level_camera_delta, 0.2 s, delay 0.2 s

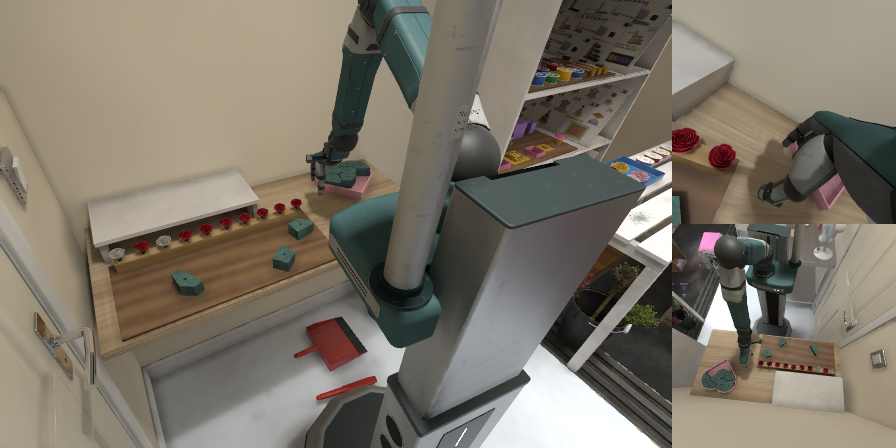R -27 620 999, -10 99 -2, -30 -1 95, 43, tips 15 7 125, 15 87 126, 6 43 74. Base. Camera 734, 3 61 79, 100 -6 0

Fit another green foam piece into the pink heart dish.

R461513392507456484499t500500500i500500499m500500500
